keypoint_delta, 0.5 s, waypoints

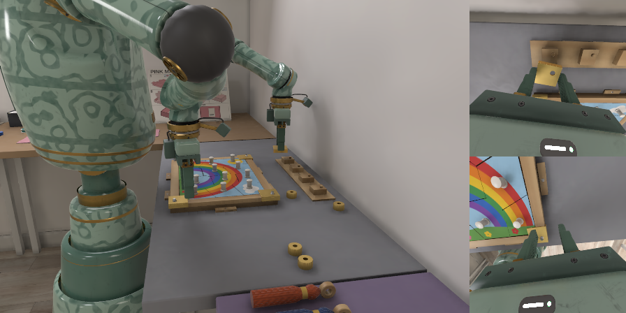R -109 294 728, 0 100 1, 26 1 -97, 42. L 143 292 1083, 0 100 -1, -5 -1 -100, 44. Base. Camera 357, 0 29 96, 100 1 0

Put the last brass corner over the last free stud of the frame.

R609499403476499482517499513 L402496490459500532539500469 B500500500
